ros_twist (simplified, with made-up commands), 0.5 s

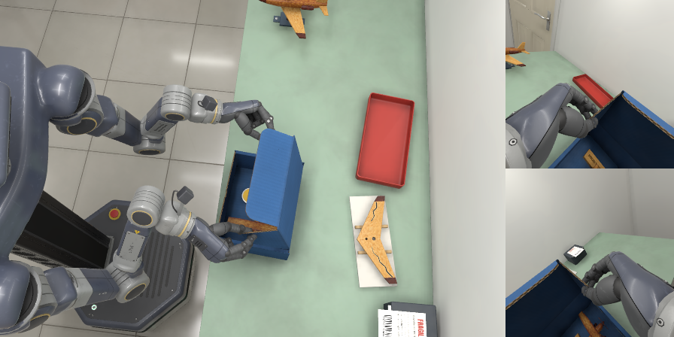R 499 -18 222, 76 39 -53, 45 -89 0, 0, tips 16 38 124, 23 54 126, 7 52 125, -9 40 61, -21 40 55. L 520 232 220, 69 -50 -53, -59 -81 0, 0, tips 16 -38 124, 24 -54 126, 6 -51 123, -10 -40 61, -21 -39 55. Base. Camera 532 -238 1224, -4 36 -93, 99 10 0

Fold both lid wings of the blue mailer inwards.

right_twist: {linear: {x: -0.040, y: 0.029, z: -0.041}, angular: {x: 0.01, y: -0.06, z: -0.22}}
right_gripper: {position: 0.000}
right_thumb: {thumb_x: 0.000, thumb_y: 0.000, thumb_z: 0.000}
right_index: {index_x: 0.000, index_y: 0.000, index_z: 0.000}
right_middle: {middle_x: 0.000, middle_y: 0.000, middle_z: 0.000}
right_ring: {ring_x: 0.001, ring_y: 0.002, ring_z: -0.005}
right_little: {little_x: -0.001, little_y: 0.003, little_z: -0.006}
left_twist: {linear: {x: -0.043, y: -0.019, z: -0.040}, angular: {x: -0.01, y: -0.06, z: 0.20}}
left_gripper: {position: 0.000}
left_thumb: {thumb_x: 0.000, thumb_y: 0.000, thumb_z: 0.000}
left_index: {index_x: 0.000, index_y: 0.000, index_z: 0.000}
left_middle: {middle_x: 0.001, middle_y: -0.002, middle_z: 0.001}
left_ring: {ring_x: 0.000, ring_y: -0.001, ring_z: -0.005}
left_little: {little_x: -0.001, little_y: -0.002, little_z: -0.005}
cmd_vel: {linear: {x: 0.000, y: 0.000}, angular: {z: 0.000}}
